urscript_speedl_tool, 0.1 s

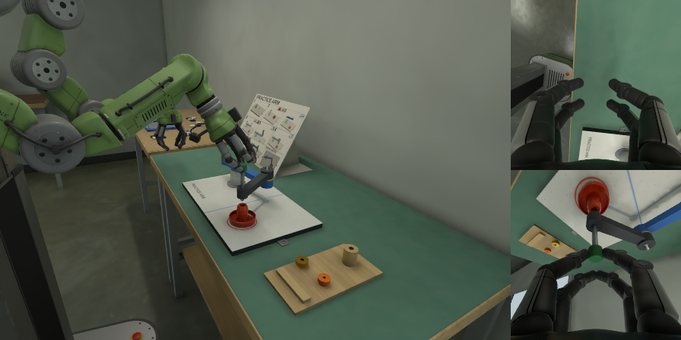R -17 266 705, 55 84 0, 8 -5 100, 16, tips 18 -16 146, 18 16 147, -18 6 143, -18 -5 143. L -331 361 1135, -1 100 0, 81 0 58, 36, tips 18 26 146, 18 -26 146, -18 -26 147, -18 26 147. Base. Camera 461, 1 38 93, 100 -2 0

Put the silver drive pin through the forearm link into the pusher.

speedl(in_tool([0.028, -0.003, 0.047, 0.00, 0.00, 0.00]), a=5) # right
rq_move(253) # right
set_thumb([0.000, 0.000, 0.000]) # right
set_index([0.000, 0.000, 0.000]) # right
set_middle([0.000, 0.000, 0.000]) # right
set_ring([0.000, 0.000, 0.000]) # right
speedl(in_tool([0.000, 0.000, 0.000, 0.00, 0.00, 0.00]), a=5) # left
rq_move(183) # left
set_thumb([0.000, 0.000, 0.000]) # left
set_index([0.000, 0.000, 0.000]) # left
set_middle([0.000, 0.000, 0.000]) # left
set_ring([0.000, 0.000, 0.000]) # left
set_base([0.000, 0.000, 0.00])
